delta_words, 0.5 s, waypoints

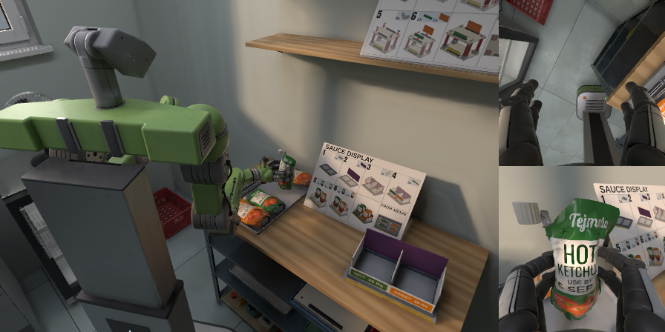R 137 791 1177, 92 11 37, 37 4 -93, 44, tips 18 -34 147, 18 26 148, -18 27 148, -18 -37 147. L -381 746 1286, 0 100 0, 97 0 -22, 126, tips 18 74 147, 18 -74 147, -18 -74 147, -18 74 147. Base. Camera 931, -3 54 84, 100 5 0

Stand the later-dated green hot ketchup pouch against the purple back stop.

R right 3 down 21 near 4 tipaway 4 tipleft 3 close 20t500508499i500489497m500489497r500511498 L right 0 B500500500
